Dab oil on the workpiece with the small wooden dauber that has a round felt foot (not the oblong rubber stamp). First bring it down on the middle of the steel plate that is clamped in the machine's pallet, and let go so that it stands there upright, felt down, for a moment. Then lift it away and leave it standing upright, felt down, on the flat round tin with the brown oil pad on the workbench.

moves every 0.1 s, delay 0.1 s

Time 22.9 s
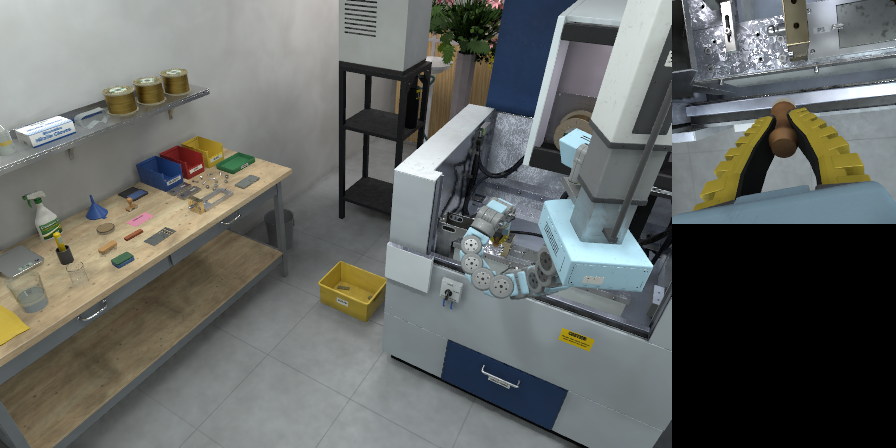C534 R678809669517592535591500458009e631774610

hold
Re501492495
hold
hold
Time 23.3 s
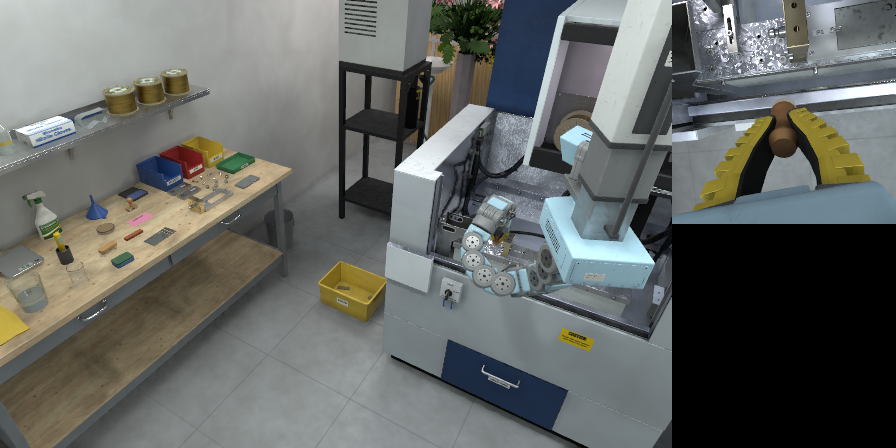C534 R678806669516592535591500458009e631770609

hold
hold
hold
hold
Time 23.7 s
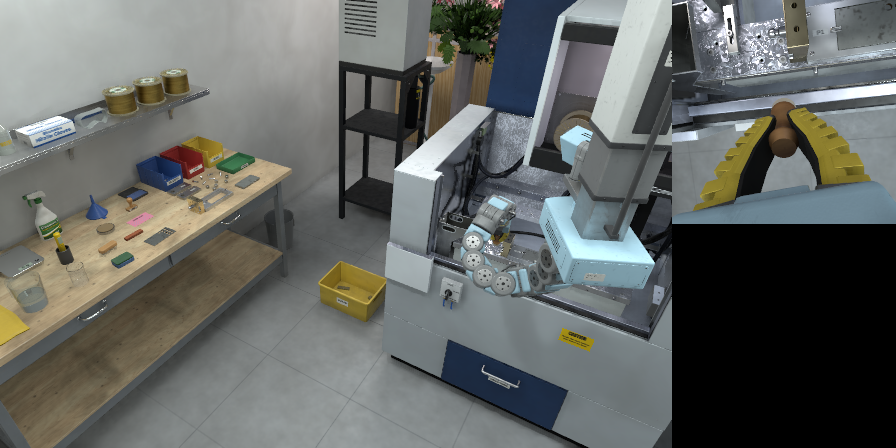C534 R678807669517592535591500458009e631770609

hold
hold
hold
hold
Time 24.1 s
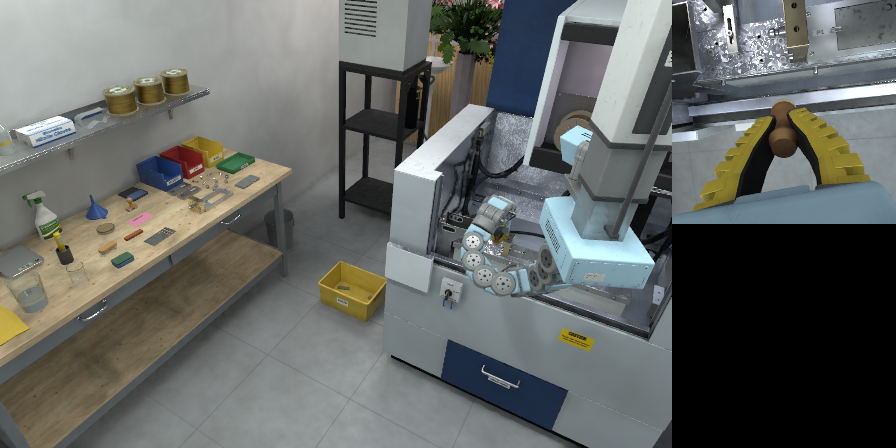C534 R678807669517592535591500458009e631770609

hold
hold
B499498500
B495490499
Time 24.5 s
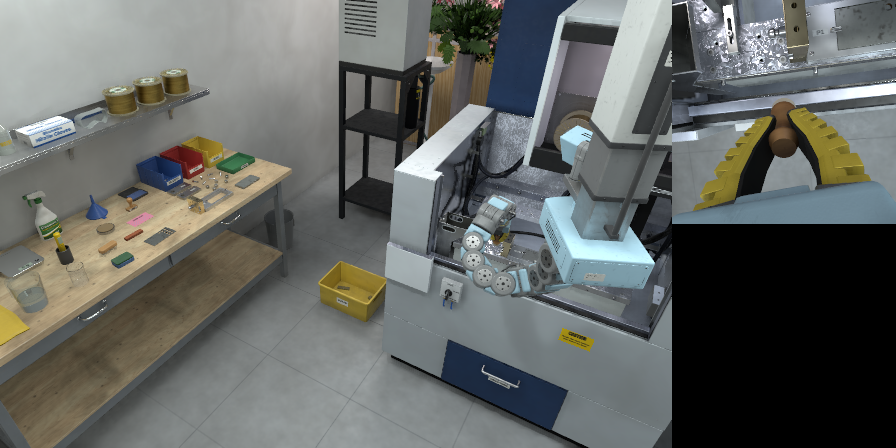C534 R678806669517592535591500458009e631770609

B490479498
B485467497
B480458497
B477451497
